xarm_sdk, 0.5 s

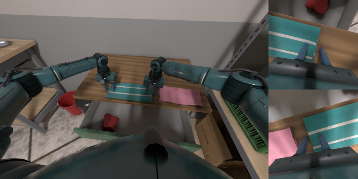R 537 -28 814, 0 7 -100, 0 100 7, 39. L 530 234 814, -1 -7 -100, -1 100 -7, 40. Base. Camera 106 11 1294, 67 10 -73, 15 -99 0
right.set_servo_cartesian([536.7, -28.2, 814.0, 176.1, 0.2, 179.8])
right.set_gripper_position(301)
left.set_servo_cartesian([530.3, 234.1, 814.1, -176.1, -0.5, -179.3])
left.set_gripper_position(308)
base.move(0.0, 0.0, 0.0)

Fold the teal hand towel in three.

right.set_servo_cartesian([536.3, -9.1, 811.0, 173.2, 0.0, 180.0])
right.set_gripper_position(0)
left.set_servo_cartesian([529.8, 214.9, 810.1, -173.0, -0.7, -179.9])
left.set_gripper_position(0)
